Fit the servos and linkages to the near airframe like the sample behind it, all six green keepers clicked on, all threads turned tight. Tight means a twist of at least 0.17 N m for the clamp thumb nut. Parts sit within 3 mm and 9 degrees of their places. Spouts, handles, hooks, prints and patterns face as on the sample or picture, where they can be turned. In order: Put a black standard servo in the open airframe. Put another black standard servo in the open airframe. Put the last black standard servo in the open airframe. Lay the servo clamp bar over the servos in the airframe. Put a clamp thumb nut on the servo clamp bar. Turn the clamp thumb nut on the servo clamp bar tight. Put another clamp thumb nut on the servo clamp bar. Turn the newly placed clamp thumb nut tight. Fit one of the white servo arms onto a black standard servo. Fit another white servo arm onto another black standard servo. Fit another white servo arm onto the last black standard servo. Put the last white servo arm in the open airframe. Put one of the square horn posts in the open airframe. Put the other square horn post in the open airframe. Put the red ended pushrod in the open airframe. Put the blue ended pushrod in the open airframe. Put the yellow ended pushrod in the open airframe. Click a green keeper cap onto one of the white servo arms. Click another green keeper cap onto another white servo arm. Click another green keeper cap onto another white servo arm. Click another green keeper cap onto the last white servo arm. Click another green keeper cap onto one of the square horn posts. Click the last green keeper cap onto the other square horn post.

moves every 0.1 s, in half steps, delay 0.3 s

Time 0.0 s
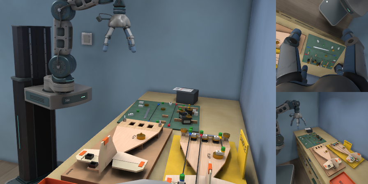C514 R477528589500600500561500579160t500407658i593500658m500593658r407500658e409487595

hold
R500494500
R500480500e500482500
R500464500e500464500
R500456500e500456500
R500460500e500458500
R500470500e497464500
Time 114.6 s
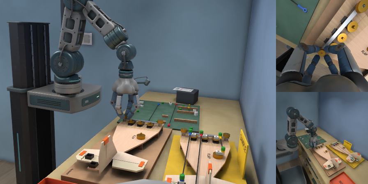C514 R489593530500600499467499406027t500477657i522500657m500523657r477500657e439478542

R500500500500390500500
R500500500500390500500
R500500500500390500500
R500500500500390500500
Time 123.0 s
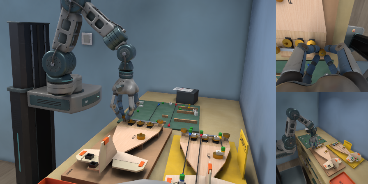C514 R489593530500600500440500580027t500477658i524500658m500523657r477500657e437479540

R500500500500532500500t500505500i498500500m500499500r504500500
R500500500500582500500t500503498i497500498m500496498r503500498e496504498
R500500500500604500500t500505497i492500496m500491496r508500496
R497500500500608500500t500507496i487500493m500486493r511500494
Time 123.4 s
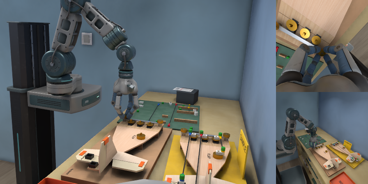C514 R489593531500600500414500551020t500481658i520500658m500520658r480500658e437479540

R500500500500610500500i489500494
R500500500500610500500m500488494
R500498500500610500500i490500495
R500498500500608500500
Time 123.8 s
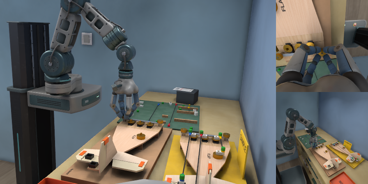C514 R489593531500600500473500596017t500482657i518500657m500519657r481500657e436480540

R500500500500608500500
R502500499500610500500
R502498499500610500500
R502498499500608500500
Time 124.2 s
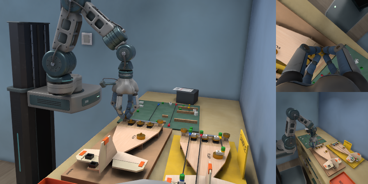C514 R489593531500600500552500585017t500482657i518500656m500519657r482500656e437479540

R502500499502608499500e498502497
R502500499502608499500
R502498499500608500500
R502500499500610500500
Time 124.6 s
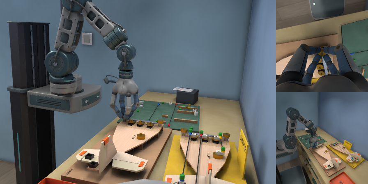C514 R489593531500600500598500521017t500482657i518500656m500519657r482500656e438479541

R502498499500610500500
R502498499500610500500
R502500499500608500500
R500498497499608498500
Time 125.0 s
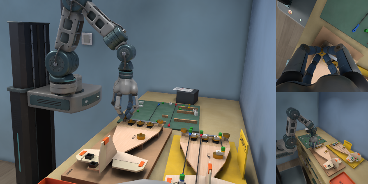C514 R489593531500600500582500443017t500482657i518500656m500519657r482500656e438479541

R500498497500610500500
R500500497500610500500e499502498
R499500498500608500500
R499498498499602498500
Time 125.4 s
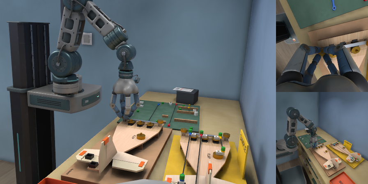C514 R489593531500600500515500401017t500482657i518500656m500518657r482500656e438478541

R500500500500564500500
R499498498500524500500
hold
hold
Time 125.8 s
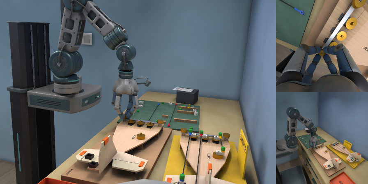C514 R489594531500600500444500417017t500482657i518500656m500519657r482500656e438478542

R499500498500546500500t500508495i488500494m500486493r511500494
R499500498500584500500t500511495i485500493m500483491r515500493
R500498500498564501500t500511494i484500492
R500498500498526501500m500482491
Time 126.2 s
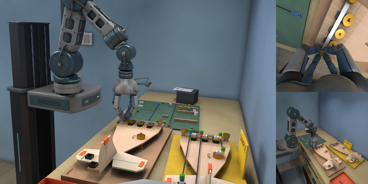C514 R489593531500600500437500422017t500482657i518500656m500518657r482500656e438478542

R499500498500506500500r515500492
hold
R499498498500508500500t500512494i482500490m500480489r518500490
R499498498500546500500t500514493i480500489m500478487r520500489
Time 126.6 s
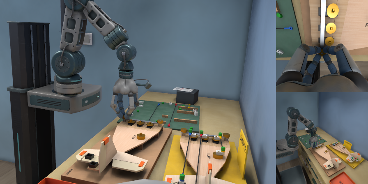C514 R489593531500600500413500451016t500483656i518500656m500518657r482500657e439478543

R499500498500582500500i479500488m500477486r521500488
R500500500500562500500
R500500500500526500500
hold
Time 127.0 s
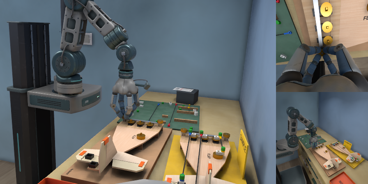C514 R489593531500600500404500471016t500483656i517500656m500518657r482500656e439478543

hold
Rt500511495i485500492m500483491r516500492
Rt500503499i495500498m500495498r505500498
Rt500494502i506500502m500506502r494500502
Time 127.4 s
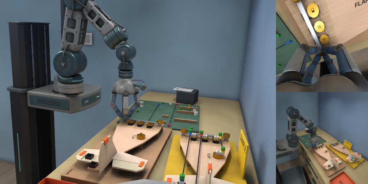C514 R489593531500600500401500490015t500483656i517500656m500517656r482500656e439477543

Rt500491502i508500502m500508502r491500502
Rt500490503i510500503m500510503r490500503
Rt500492502
Rt500496501m500506502r494500502
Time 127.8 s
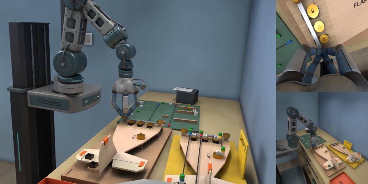C514 R489592531501600500400501491007t500487654i513500654m500513654r487500654e439477543

Rt500499500i502500500m500502500
R500498500t500499500i502500500m500502500
R500490500t500499500
R500482500t500498501i502500501m500502501
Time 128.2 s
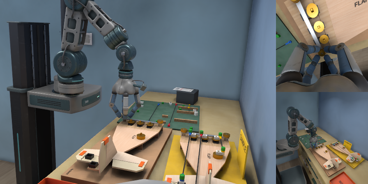C514 R489593530500600500400500491026t500477657i522500656m500523657r477500657e439477543

R500486500i502500501r499500501
hold
hold
hold
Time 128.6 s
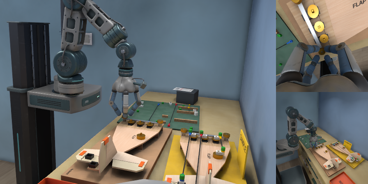C514 R489591530501600500400500491029t500476657i524500657m500524657r476500657e438477544

hold
hold
R500502500
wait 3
Rt500496501i506500502m500504501r495500501
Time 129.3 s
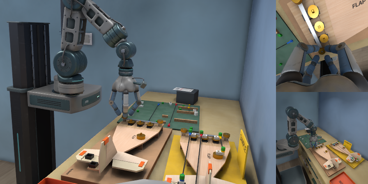C514 R489591530500600500400500491030t500475658i525500657m500525658r475500658e437477544

Rt500480505i522500505m500520505r473500506
Rt500457506i567500500m500544506r445500503
Rt500443500i577500491m500559500r422500490
Rt500453495i570500481m500551495r433500482
Rt500472493i544500478
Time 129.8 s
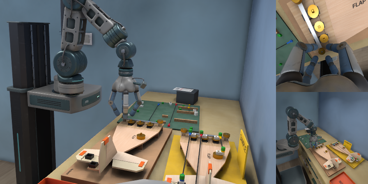C514 R489591530500600500400500491052t500463661i537500661m500535661r462500662e438477544

Rr481500488
Rt500496499i512500490r486500490
Ri506500495r489500491
R501492502t500513500m500489500
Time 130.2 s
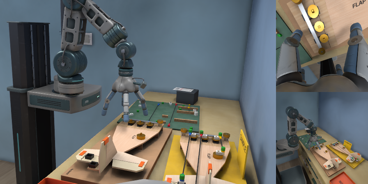C514 R489591530500600500400500491160t500409658i615500645m500590659r389500648e438477544

R501476502t500512500
R502466509500490500500t500510499m500489499
R501468522500472500500t500510499m500490499
R504480535500460500500t500512500m500489500e483500501
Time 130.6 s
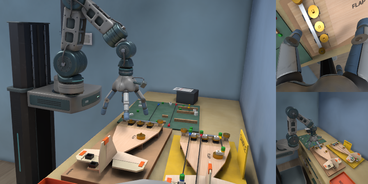C514 R489590531500600500400500491155t500414658i624500638m500588658r377500639e437477544

R505492542500454500500t500512500m500488500
R503500543501452502500t500512500m500488500
R507506545501452502500t500512500m500489500
R507508545500452500500t500512500m500488500
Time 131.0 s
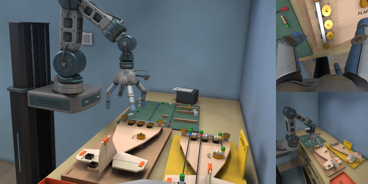C514 R490584536501600500405501469127t500428657i624500638m500574658r376500638e432476545

R504510545500452500500t500512500m500488500
R504512545500452500500t500512500m500488500
R506512544500452500500t500512500m500488500
R506512544500452500500t500512500m500488500e516504501
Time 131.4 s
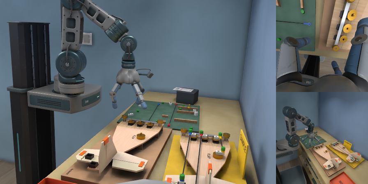C514 R491585546500600500423500437099t500442657i624500638m500561658r376500638e433476546

R506512544500452500500t500512500m500488500
R503512543502452499500t500512500m500488500
R507512545503452500500t500512500m500487500
R504512545501452502500t500512500m500487500
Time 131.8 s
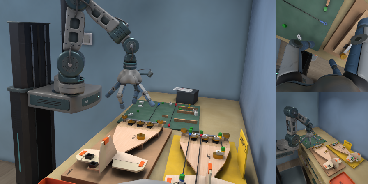C514 R492588555500600499451499413070t500457658i624500638m500547658r376500638e437477547

R505512542500452500500t500512500m500487500
R506512544500452500500t500505500m500487500
R506512544500452500500t500505500m500494500
R506512544502452499500m500494500
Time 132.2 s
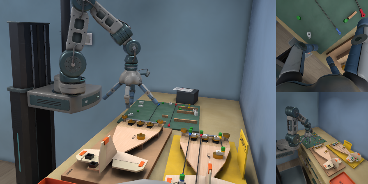C514 R493591565500600500485500401040t500472658i624500638m500532658r376500638e441477550

R505514542502452499500t500506498i499500501m500493497r501500500
R505518542500452500500t500501499i500500499m500498499r500500499
R505522539500452500500t500500501i500500499m500499500
R503528530500460500500t500498501i501500499r499500499
